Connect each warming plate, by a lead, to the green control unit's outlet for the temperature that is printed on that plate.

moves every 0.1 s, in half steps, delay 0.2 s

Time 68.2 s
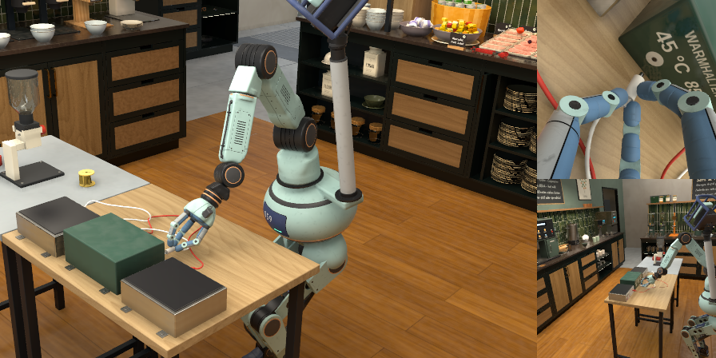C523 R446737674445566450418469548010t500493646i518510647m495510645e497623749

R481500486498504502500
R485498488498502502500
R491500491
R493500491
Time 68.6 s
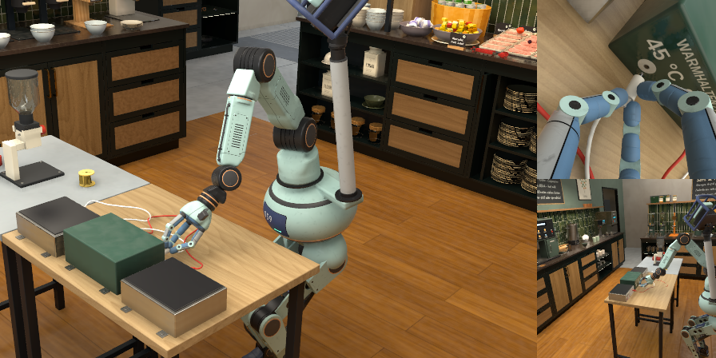C523 R442737671442565450420468551010t500493646i518510647m495510645e496625747

R493500493
R491500495498490500500
R491498495500482500500
R491498493
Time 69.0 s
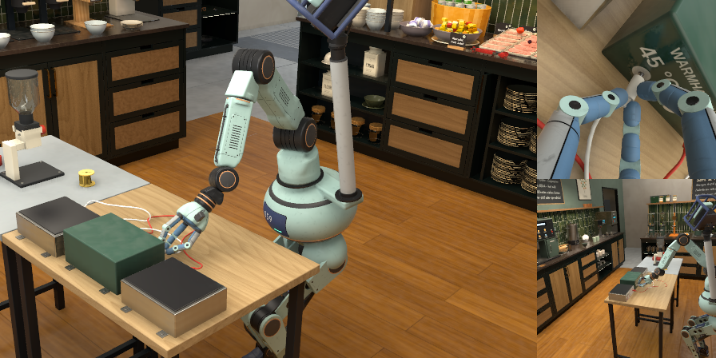C523 R440737669442564449420468550010t500493646i518510647m495510645e495626747

R489496491500496500500
R487498489
R487496489m508491494
R487496489
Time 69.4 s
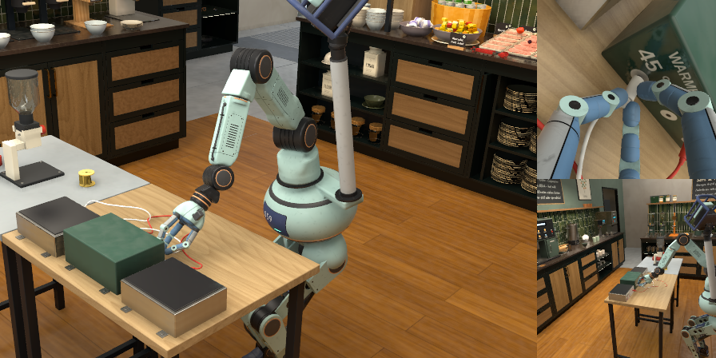C523 R439737668446564446416468544010t500493646i518510647m494509645e494626747

R485496486
R485498486
hold
hold
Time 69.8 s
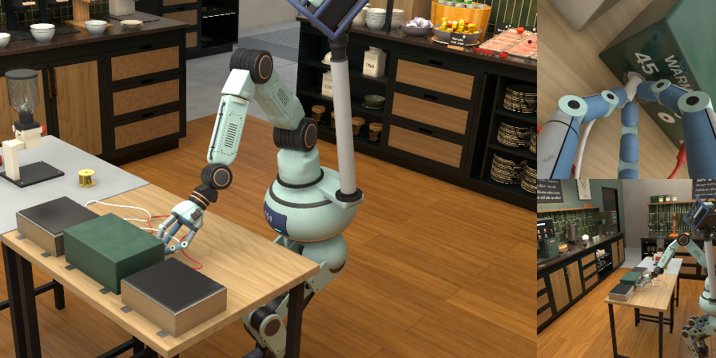C523 R438736668447565446416468544011t500491646i518510647m493508645e494626747

R491498491
R495498493
R498500498498500502500
R502500500
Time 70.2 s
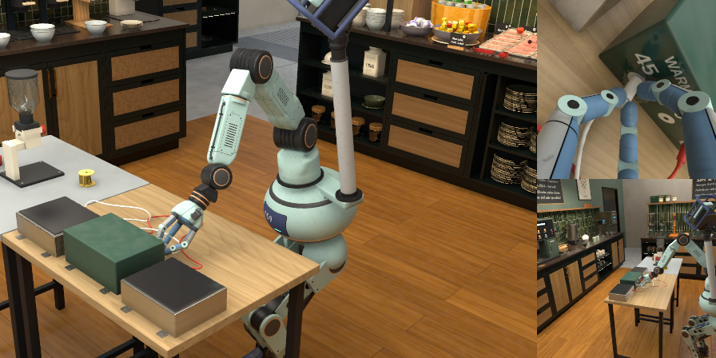C523 R438736668447565446416468544011t500491646i518510647m493508645e494626747

R502500500
R502500500m510491494
R502500502
Rm511490493
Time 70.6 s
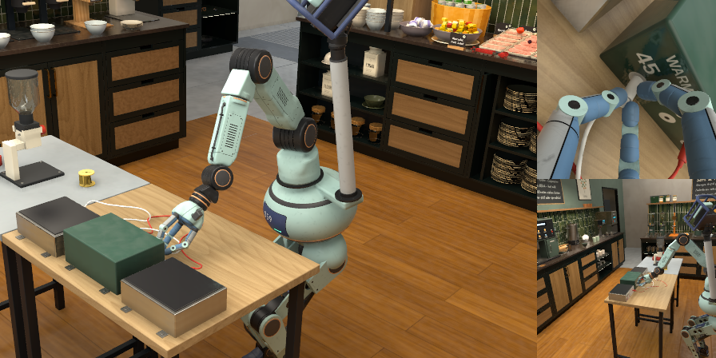C523 R439737668446564445416468544010t500492646i518510647m494509645e494625747

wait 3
R500498500t500493500i498499500m492500501
Rt500473500i509505500m476509501
R508490505t500463498i518511500m462516499
R515482512t500471499m470514500
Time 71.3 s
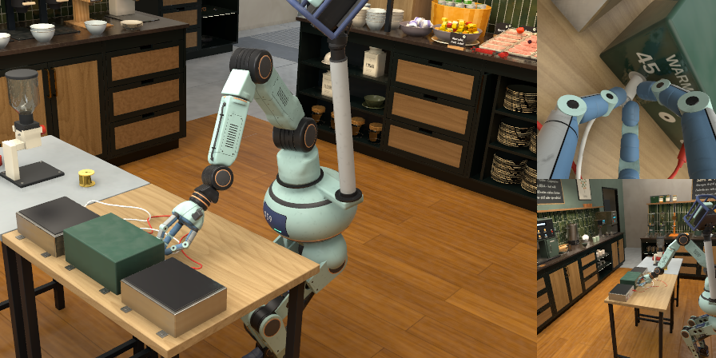C523 R439736668446564445416468544019t500484646i518510647m488509646e494625748

R522470523t500488500m487506500
R527460531t500499501m500500501
R536448540t500502501i502501500
R543440545
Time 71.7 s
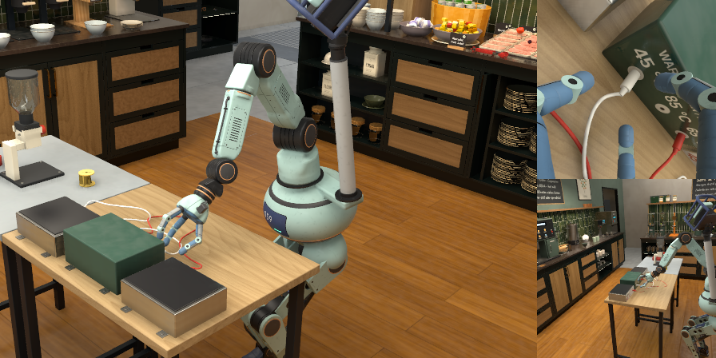C523 R443731671446564445416468544069t500457646i535520647m461522646e497622751

R540444541
R532452534
R521468525
R514478516
